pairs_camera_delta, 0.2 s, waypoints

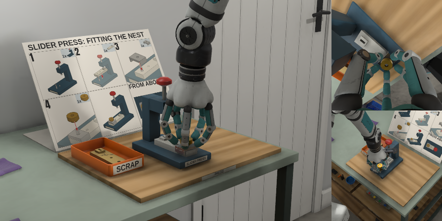R 49 65 1234, -6 93 36, 47 34 -81, 39, tips 0 -28 146, 26 -9 146, 16 23 146, -16 22 147, -26 -8 146. Base. Camera 475, -1 -96 -28

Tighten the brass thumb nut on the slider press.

position x=+0 y=+0 z=+0 rotation rx=-0.1 ry=+0.2 rz=+0.2 grip=+1 thumb thumb_x=+0 thumb_y=+0 thumb_z=+0 index index_x=+0 index_y=+0 index_z=+0 middle middle_x=-1 middle_y=-1 middle_z=+0 ring ring_x=+0 ring_y=+0 ring_z=+0 little little_x=+0 little_y=+0 little_z=+0 | base forward=+0 left=+0 turn_left=+0.0
